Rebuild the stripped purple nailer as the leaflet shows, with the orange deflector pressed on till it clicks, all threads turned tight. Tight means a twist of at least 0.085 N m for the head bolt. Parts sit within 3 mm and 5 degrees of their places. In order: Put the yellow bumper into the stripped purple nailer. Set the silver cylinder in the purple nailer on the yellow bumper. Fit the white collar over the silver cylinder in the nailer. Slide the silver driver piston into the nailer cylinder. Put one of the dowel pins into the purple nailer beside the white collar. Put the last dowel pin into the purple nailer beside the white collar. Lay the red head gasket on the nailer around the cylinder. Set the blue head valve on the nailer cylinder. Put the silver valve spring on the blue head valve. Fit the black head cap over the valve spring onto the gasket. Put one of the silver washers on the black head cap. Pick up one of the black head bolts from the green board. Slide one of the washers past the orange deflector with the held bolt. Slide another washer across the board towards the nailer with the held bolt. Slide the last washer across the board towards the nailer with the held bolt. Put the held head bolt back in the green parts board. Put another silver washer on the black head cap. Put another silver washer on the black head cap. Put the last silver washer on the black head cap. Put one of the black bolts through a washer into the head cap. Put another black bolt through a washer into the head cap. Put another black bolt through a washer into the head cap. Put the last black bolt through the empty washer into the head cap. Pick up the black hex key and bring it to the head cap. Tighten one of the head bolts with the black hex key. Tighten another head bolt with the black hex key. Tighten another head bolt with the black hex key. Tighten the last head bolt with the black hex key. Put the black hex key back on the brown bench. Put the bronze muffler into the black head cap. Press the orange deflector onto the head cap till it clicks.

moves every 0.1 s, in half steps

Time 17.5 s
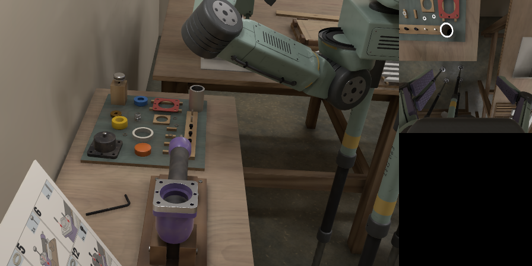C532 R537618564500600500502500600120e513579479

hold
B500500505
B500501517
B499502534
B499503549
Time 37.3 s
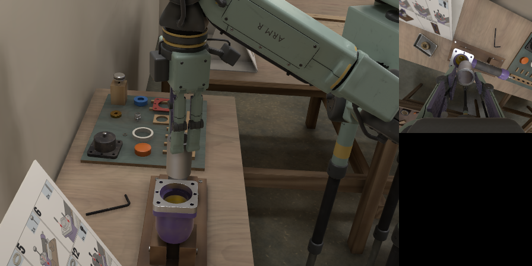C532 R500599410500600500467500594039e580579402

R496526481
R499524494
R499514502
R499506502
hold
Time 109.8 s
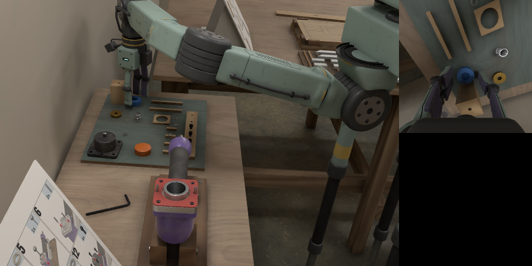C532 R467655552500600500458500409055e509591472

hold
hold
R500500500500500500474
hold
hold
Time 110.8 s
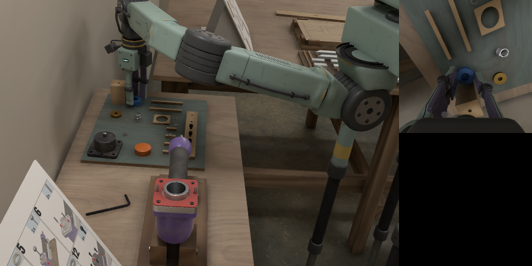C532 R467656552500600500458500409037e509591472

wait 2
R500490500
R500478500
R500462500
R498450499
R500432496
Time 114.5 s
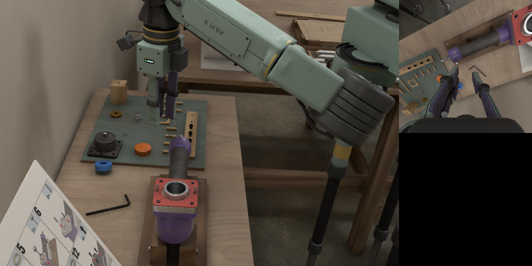C532 R490612451500600500458500409029e562581407

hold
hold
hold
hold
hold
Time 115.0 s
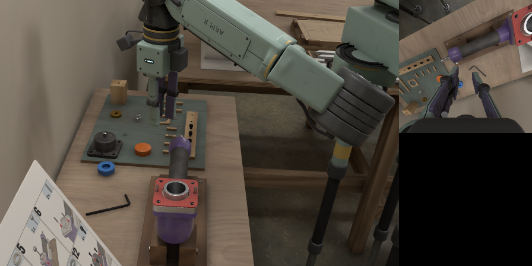C532 R490612451500600500458500409029e562581407

R489508510500512500526
R475516520500528500500
R459528531500544500500
R446538539500558500500
R431548551500574500500e436512533
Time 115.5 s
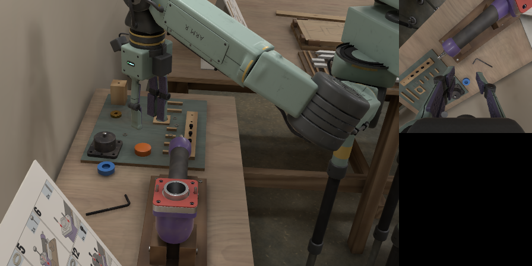C532 R482617457501600500433500426050e553585410

R424556558502582501500e431512541
R425562557501582503500
R431568551501576503500
R441578543501562503500
R455584533501548503500
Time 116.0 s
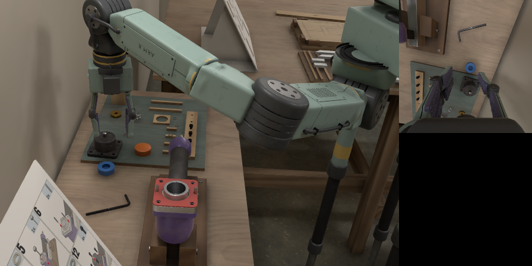C532 R463635471501600500401501486055e535593420

R473582520501532503500
R487568509501514503500
R495548504
R500530500499500502500
R500516500
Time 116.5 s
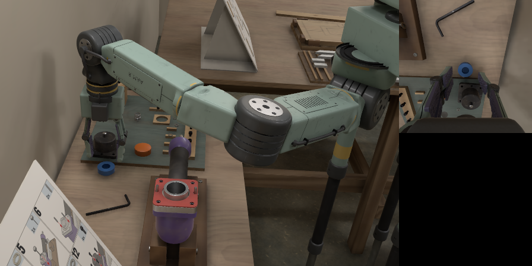C532 R459651474500600500400500501055e532602421

R500504500500500500500
hold
hold
R500508500
R501518498
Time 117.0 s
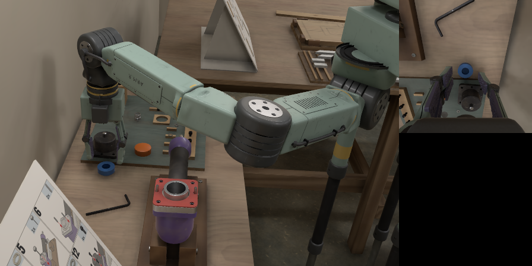C532 R459652474500600500400500501055e532602421

R501526498
R500528500
R500524500
R500516500
R500510500
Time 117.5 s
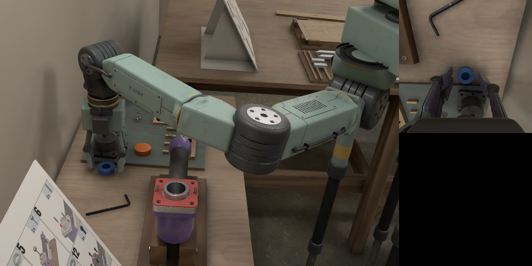C532 R459658474500600500400500501055e532605420

R500508500
R500506500
hold
hold
R500500500500500500474
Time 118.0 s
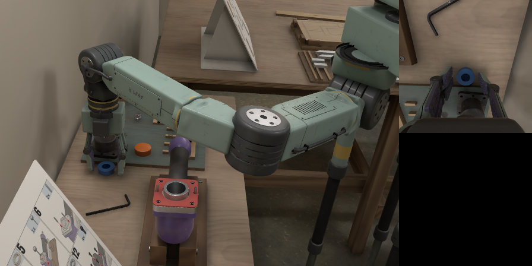C532 R459659474500600500400500501055e532606420

hold
hold
hold
hold
hold
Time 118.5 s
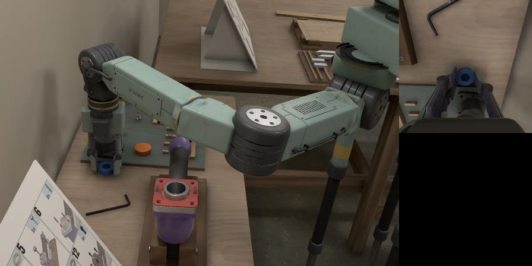C532 R459659474500600500400500501037e532606420

hold
hold
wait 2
R500490500
R500478500
R500460500
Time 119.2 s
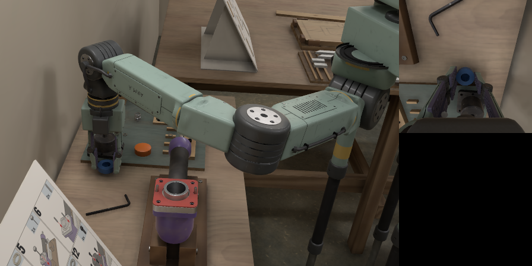C532 R459657474500600500400500501037e532604420

R500448500
R502430497500502500500
R508416488500506500500
R518412469500514500500e525450490
R531416448500522500500e546442477
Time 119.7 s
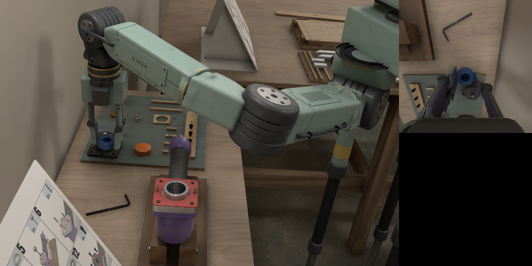C532 R461638471499600500400499507037e535594420

R540430431500530500500e554456468
R546440420499536497500
R550450415499538497500
R552456412498540499500
R554462409500542500500e575474465
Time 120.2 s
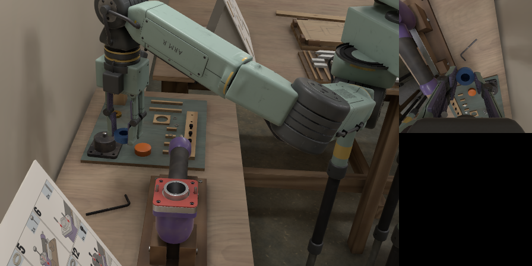C532 R472623452499600500406499535037e551588410

R554466409501542498500e577474469
R554466409499540497500
R555468407498542499500e568492475
R554470409498542499500e571482482
R555472411498540499500e565488485
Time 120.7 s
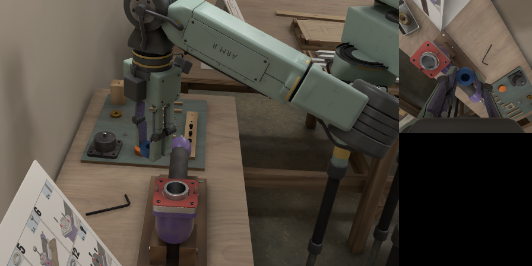C532 R489613425500600500429500571037e571583403

R549480417500538500500e558494487
R541490429500532500500e552488493
R531502444498524499500e541492495
R520514465498516499500e525504495
R508524484
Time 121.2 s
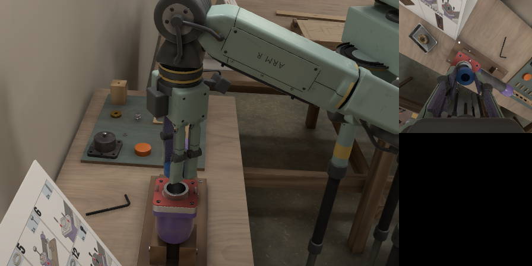C532 R499610409500600500449500586037e583582401

R503524495500502500500
R500514500
hold
hold
hold
